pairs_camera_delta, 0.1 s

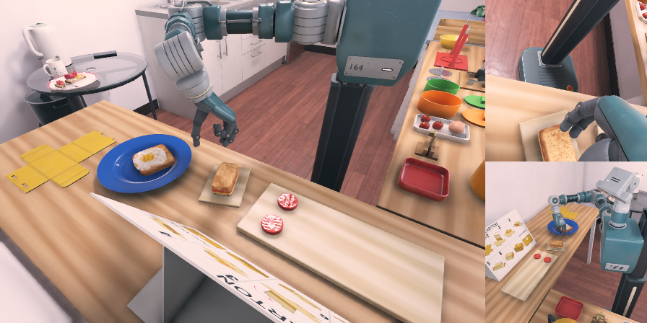R -79 -52 639, -22 83 51, 85 -10 52, 59, tips 15 10 125, 24 83 125, 6 84 125, -10 40 66, -21 39 59. Base. Camera 498, -2 -77 -64

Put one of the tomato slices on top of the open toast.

position x=+46 y=+20 z=-19 rotation rx=+1.7 ry=+3.9 rz=-0.9 grip=-1 thumb thumb_x=+0 thumb_y=+0 thumb_z=+0 index index_x=+0 index_y=+1 index_z=+0 middle middle_x=+0 middle_y=+0 middle_z=+0 ring ring_x=+0 ring_y=+0 ring_z=+0 little little_x=+0 little_y=+0 little_z=+0 | base forward=+0 left=+0 turn_left=+0.0
